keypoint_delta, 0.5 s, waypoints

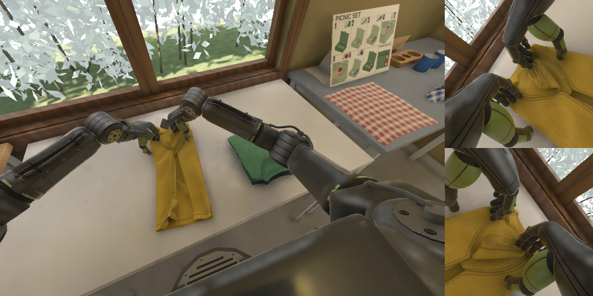R -161 518 472, 2 100 -1, -74 2 67, 54, tips 15 12 124, 21 81 125, 4 81 125, -13 82 122, -28 84 109. L -261 517 415, 2 100 0, -18 1 -98, 51, tips 15 -14 124, 21 -80 125, 4 -80 125, -13 -80 122, -27 -82 110. Base. Head -20 52. Camera 546, 0 79 61, 100 0 0

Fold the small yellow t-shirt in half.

R496499541502501495497500503i500500500m500501500r500500500l500500500 L481499559500500496500500505t500500500i500500500m500500500r500500500l500500500 B500500500
